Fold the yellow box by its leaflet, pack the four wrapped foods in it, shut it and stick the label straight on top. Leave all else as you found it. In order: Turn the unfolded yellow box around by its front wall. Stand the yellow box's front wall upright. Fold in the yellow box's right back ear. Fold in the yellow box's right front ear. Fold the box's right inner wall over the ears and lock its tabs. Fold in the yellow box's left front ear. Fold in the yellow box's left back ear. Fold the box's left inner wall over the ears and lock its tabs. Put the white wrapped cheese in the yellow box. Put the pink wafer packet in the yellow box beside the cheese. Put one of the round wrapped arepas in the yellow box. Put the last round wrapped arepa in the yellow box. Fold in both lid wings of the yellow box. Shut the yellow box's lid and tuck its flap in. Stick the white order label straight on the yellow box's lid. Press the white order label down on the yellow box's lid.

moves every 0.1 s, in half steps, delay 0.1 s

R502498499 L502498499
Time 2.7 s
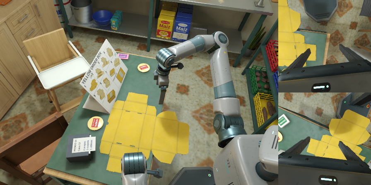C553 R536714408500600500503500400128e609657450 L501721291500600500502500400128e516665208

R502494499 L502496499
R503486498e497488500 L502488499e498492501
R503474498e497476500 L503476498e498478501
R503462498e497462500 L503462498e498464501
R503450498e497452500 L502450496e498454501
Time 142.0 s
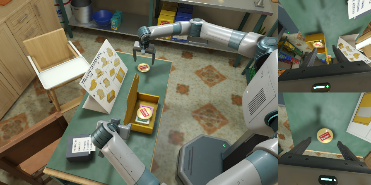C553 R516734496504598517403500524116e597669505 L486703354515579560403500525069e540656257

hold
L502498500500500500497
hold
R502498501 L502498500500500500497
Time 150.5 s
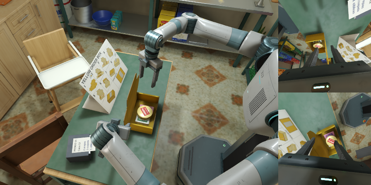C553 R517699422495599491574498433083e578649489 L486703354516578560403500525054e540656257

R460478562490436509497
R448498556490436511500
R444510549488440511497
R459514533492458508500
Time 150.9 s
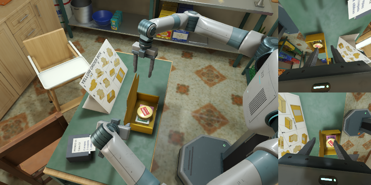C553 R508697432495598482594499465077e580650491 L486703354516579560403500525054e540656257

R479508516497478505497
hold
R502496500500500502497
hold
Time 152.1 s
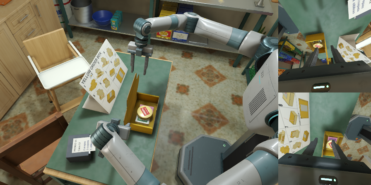C553 R506699434495598480597500475059e580652491 L486703354516579560403500525054e540656257

R502500500500500500489 L503500503500500500496
R501524496 L506520517500498500500
R499552490500500500492 L513542536500498500495
R499578486500500500500e495542489 L517562549
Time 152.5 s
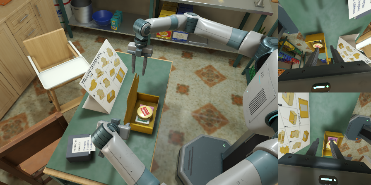C553 R505702433495598481597500475040e580653491 L487706356515579560403500524045e540658258

R498584484e498542490 L516570556500498502495
R499560490 L514572556
R502532493 L518568553
L514546538500498500500
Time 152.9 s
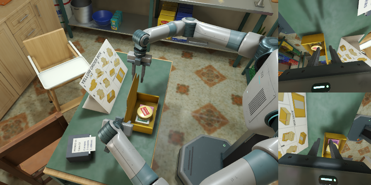C553 R504714431495598480597500475040e580659490 L489719365514579560403500523040e538664262

hold
L504504507
L502500501
hold
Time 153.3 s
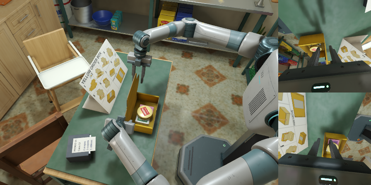C553 R505714431495598480597500475040e580659490 L490722368514578560403500523040e538666264

R502498501500500500460 L502498500500500500460
hold
hold
hold
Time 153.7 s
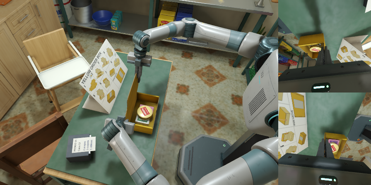C553 R505714431495598480597500475002e580659490 L490722368514578560403500523002e538666264

R502496500500502500500 L502498500500498500500
R502496500500514502500 L502498500500486502500
R503498495501530504500 L500498498500470502500e512490472
R502498493499542504500 L499498496501458504500
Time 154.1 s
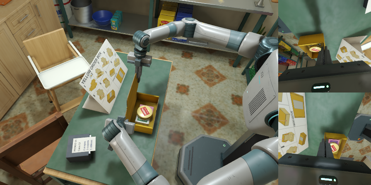C553 R505714431493598481595500468002e580659490 L490722368510578561401500516002e539666261

R502498491499548504500 L497498497501452504500
R499498490499548504500 L497498497501450504500
R499498490499550504500 L496498499501450504500
R499498490499550504500 L496498499501452504500
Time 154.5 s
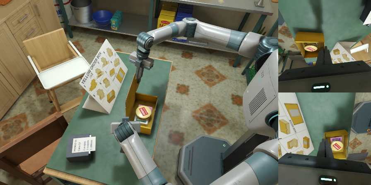C553 R504714429486598484582503443002e581660491 L489722367490578562401498487002e542663254

R499498490499548504500 L496498501501452504500
R498498490499548504500 L496498501501452504500
R497498488500548506500 L498500500500450502500
R497498488499550504500 L498500500502452501500
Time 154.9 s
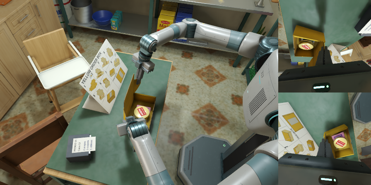C553 R504714427479597488562504422002e581661491 L488722367471576558408496460002e544663252

R497498486499548504500e491500488 L496500501502452501500
R495498487498548507500 L495500503503452503500
R495500487498548507500 L493500504503450503500
R495498487498550507500 L493500506503450503500e483526539
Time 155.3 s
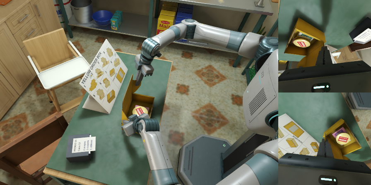C553 R503714425474596494537504407002e580661489 L487722368455575549424496436002e543667254

R493498487497550505500 L493500506504450501500
R492498485497548505500 L493500504504452501500
R490498486498548507500 L493500504504452501500
R490500486498548507500 L493500504505452503500
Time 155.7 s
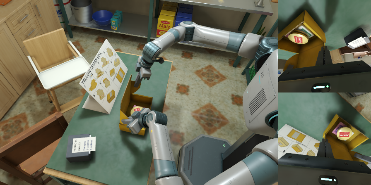C553 R501715422471596500509503400002e577663485 L486723369442573536445497416002e541672261

R490500486498548507500 L491500504505450503500
R488500486498548507500 L491500506504450501500
R489500488498548507500e482504469 L491500506505452503500
R493504489500538516500 L492502502507462511500
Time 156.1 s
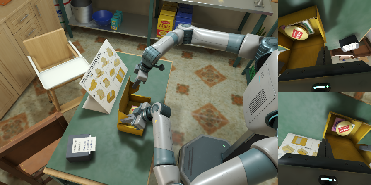C553 R499715420470595507481501402002e573664479 L484723370432571520472500404002e537677272

R502508491503526528500 L496506499510476522500e502534526
R510514491508514539500 L499510494511488534500
R515518492509506545500 L502512491510494541500
R515522492512502547500 L500514492511498545500
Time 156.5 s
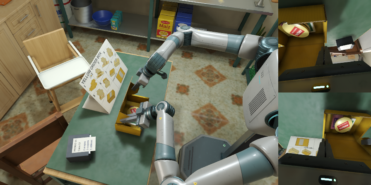C553 R499717418454588513470498405002e575668480 L484724370420557516482502402002e539684274

R513524495512500548500 L500516492512498547500e532560488
R513528495512500548500 L498516492512498547500e532558490
R511528495512500547500 L498516492511498545500e532556494
R509520496508502533500 L500512494506498532500
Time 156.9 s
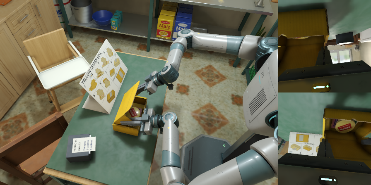C553 R501721416431570519470497405002e578676482 L483727369407531520481505402002e545695272

L501506496502498518500
hold
R505500503500500502500
hold
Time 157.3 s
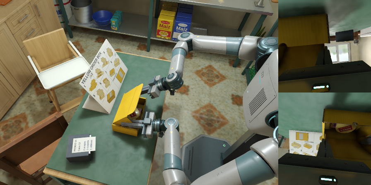C553 R501722416426564520470496405002e579679482 L483728369405524520481505402002e547698272

hold
R504500501500500500524
hold
R504500499
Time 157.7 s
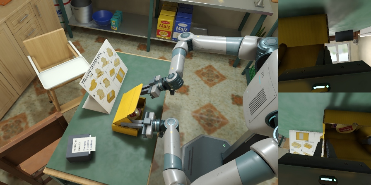C553 R501723416426564520470496405026e580679482 L483728368405524519482504402002e546698272

hold
R506496499
R531472492e496488501
R562444482502500500500e490474501
R577426478512492491500
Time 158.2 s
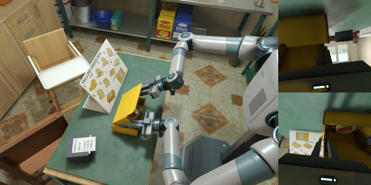C553 R504721415426564520470496405026e579678482 L483728368405525519482504402002e546698272

R573428479525484477500
R562436484538476464500e457398476
R554440484544470454500e453358469 L502498501502502500500
R548440488545464449500e459318467 Le500494498
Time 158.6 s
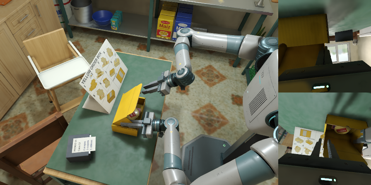C553 R515709412433570523480514403026e573662479 L483728368405524519482504402002e546698272

R547438488542462446500e471318466
R534440489536460446500e483354467
R519440487531458445500e490396468
R493446487525456444500e495426470
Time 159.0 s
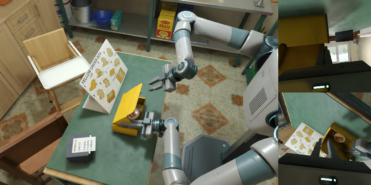C553 R522699410450582529511539408026e569636473 L483728368405525519481504402002e546697272

R470448487519452446503e491448465
R453450487513448445500e491460465
R445450485507446447500
R442460484500444451500
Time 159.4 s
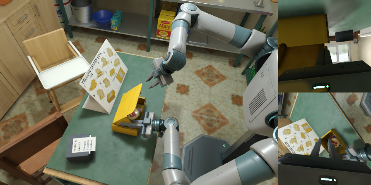C553 R517691408471592527549539422029e567627467 L483728368405525519481504402002e546697272

R441476480493442454500
R441502480485438458500
R443526479480436462500
R443544479474436470500
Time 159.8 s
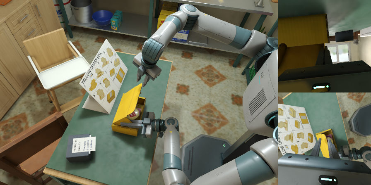C553 R506688404491598516581517443029e564630459 L483728368405525519481504402002e546697272

R447554478471438474521
R472558480478456485500
R503560487488476493522
R524560490
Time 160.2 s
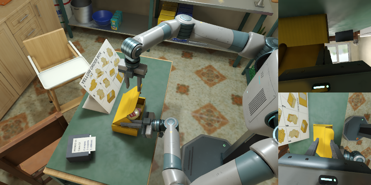C553 R498697401504600500596496471063e561639455 L483728368405525519481504402002e546697272

R529564493499498502506e502536518
R516570498
R502570501501500504491
R493562504
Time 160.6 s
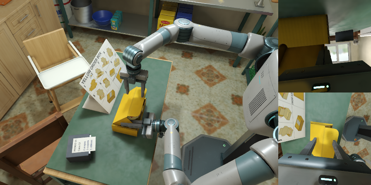C553 R502707399504600499596496473070e562644457 L483728368405524520481504402002e546697272

R487552507501500504497
R495536503
R505524503501500506500 L502496501500500500524
hold
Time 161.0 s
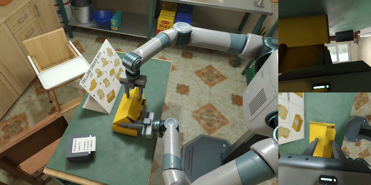C553 R500715399504600499596496473061e562648457 L483728368405524520481504402002e546697272

R507508502503502503497
R505504503502502501508
L506498499
L529490491500502498500
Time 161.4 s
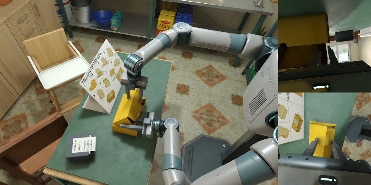C553 R500715399502600500596498473059e562649458 L483728368405524520481504402026e546697271

L559482479498504499500
L584474475495506497500e514496466
L594474472495506497500e513496468
L585480470495506497500e513492464
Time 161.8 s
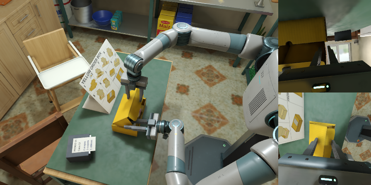C553 R501715399502600499596498473060e562649458 L493725365406526522478503402026e549697266

L569490462495506497500e519494454
L534514456495506497500e522488447
L502536458495506497500
L486548470497504497500
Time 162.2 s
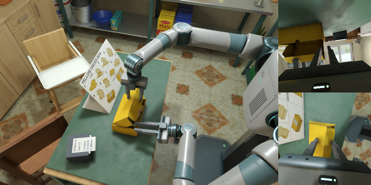C553 R501715399502600500596498473060e562649458 L503725358407528525475501403026e552696258

L488544486
L498526499
L500512502
hold
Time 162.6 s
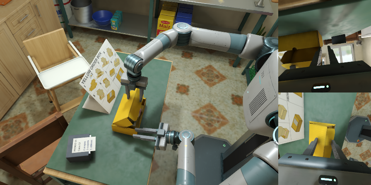C553 R501715399502600500596498473060e562649458 L501732356408529526473500404026e554696256

hold
R500518502501498506497
R500534500503496512493
R506548499504496517500
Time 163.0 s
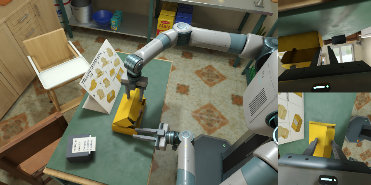C553 R500716399500600500596500474054e562650458 L501732356408529526473501404026e554697256

R510550499507498521495
R516548498507500527500
R518544499508500531495
R522544498508500533500e514518531
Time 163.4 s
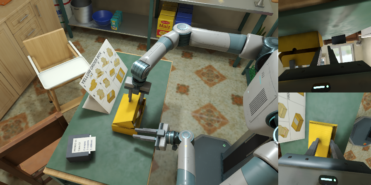C553 R502724399487599504596514476047e564653463 L501732356408529526473501404026e554697256

R524540496506500525500e509512520
R523526494501500504500e503510505
R523506492495500481500
R524492488491500465500
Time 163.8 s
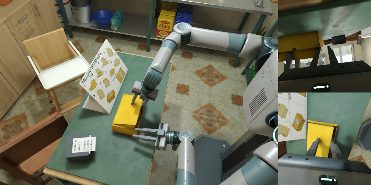C553 R504729398475597507594526476048e565654465 L501732356408529526473501404026e554696256

R530490486490500461508 L500496500
R537498484492500469500 L495480487
R542508485493500479500 L489462472
R539524490 L483444459e501450454
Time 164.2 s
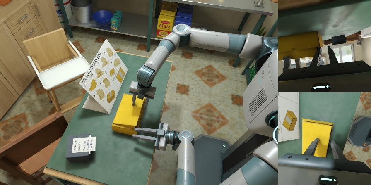C553 R509728396494600502597506475056e564655462 L500730354408529526473500404026e554694254

R530534495500500498500 L485442456e502446452
R520540499 L490456469
R511538501500500502500
R507526502500500502500
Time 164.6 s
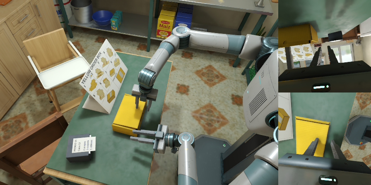C553 R513733394496600501597504475056e564659463 L498722348408529526473500404026e555687247

hold
hold
hold
hold
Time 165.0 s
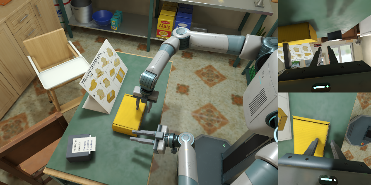C553 R513735394495600502597506475056e565659463 L497722348408529526473500404026e555687247

hold
L503498503
L501498506
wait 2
L502498501
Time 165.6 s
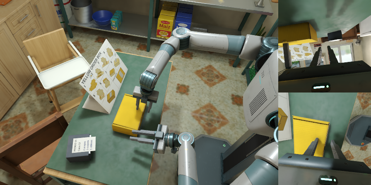C553 R513735394495600502597506475056e565659463 L497722348408529526473500404026e555688248

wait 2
R500474508500508498497 L498472499490504502500
R496446516500518498500e500470506 L493450498479506505500
R486436524498536500497e501464510 L488450495461512508500
R481450532499550502495e500470508 L488474493447514509500
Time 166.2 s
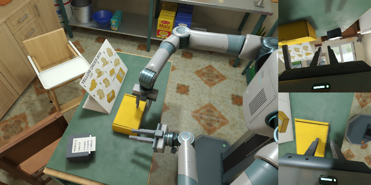C553 R512729396495600502594505467050e565656465 L496716348408530526470490405026e553683247

R478470536499560502500 L485496491437516512500
R475476539499562502496 L481506490435518512500e479458507
R475478541497564503500 L479508491435518512500e480458509
R475478541497564503497 L481506490435518512500e480458509
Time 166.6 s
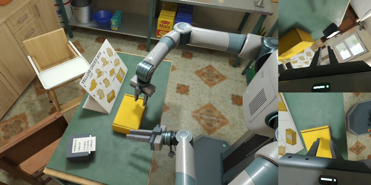C553 R507724403495600502576506435044e565653467 L493716346408532524463454419026e550676248

R477478541497564503500 L481506490435518512500e480462511
R475478541497562503497 L483506492435520510500e481460513
R475478541497562505500 L481506490435520510500e481460515
R473478542497564505497 L482506492435520510500e481462515
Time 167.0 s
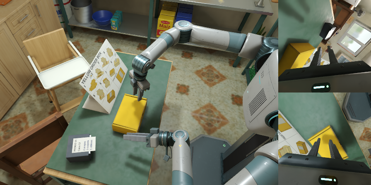C553 R503721409494600502547505412038e566652469 L489718344409535521460425448026e547669249

R475478541497564505500 L482506492435518512500e480466518
R475478541497564505496 L482506492435520512500e480464519
R475478539495562505500 L482506492435518510500e479464522
R475478539495562503497 L481506490435520510500e481460521
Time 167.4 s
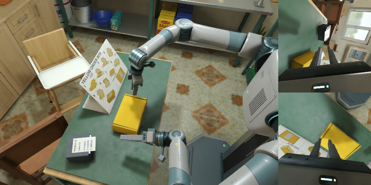C553 R498718416492600503510504401031e567650471 L485719342408536518462409485026e544663252

R475478539495564503500 L482506492436520510500
R479480538495560503500 L480506493436520510500
R486486528497542503500 L482506492436518510500
R494492516499522502500 L482504492434518508500
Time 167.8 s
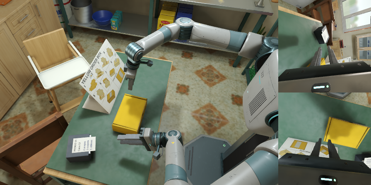C553 R494714422492600503475500403028e568649472 L482721341408537515468409525026e541657255

L482504494434520508500e484476527
L480504495434520508503e487482522
L480506493434520508500e492498517
L480506493434518508500e492502517
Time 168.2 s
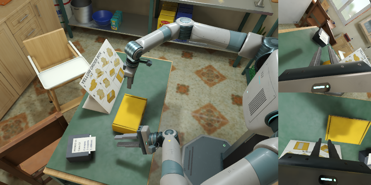C553 R493714423491600503472500404028e568649472 L478722340408537512478425562029e538653259

L482506494436518508500e495510512
L480504495436518508500e493506514
L482504494436520508500e495504512
L480502493434520508500e493500514
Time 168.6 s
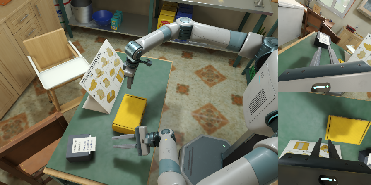C553 R493714423491600503472500404028e568649472 L474723338407536508489453588029e538654261

L480502493434520506500e495502512
L480502493434518506500e492504518
L480502493434518506500e494508516
L482500492434518506500e494506516
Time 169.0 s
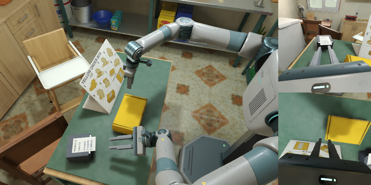C553 R493714423491600503472500404028e568649472 L470724337406535504501491600029e537654263

L482500492434516506500e495508512
L482500492434516506500e493504514
L483504496434516506500e492510518
L483504498433516505500e491510523
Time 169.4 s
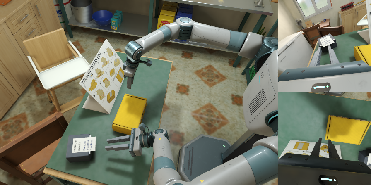C553 R493714423491600503472500404028e568649472 L466725336405532500511530595029e536655265

L484506504433516505500e490514527
L485504506433514505500e489510530
L490506511433514505500e489518532
L493504514433512503500e488518536
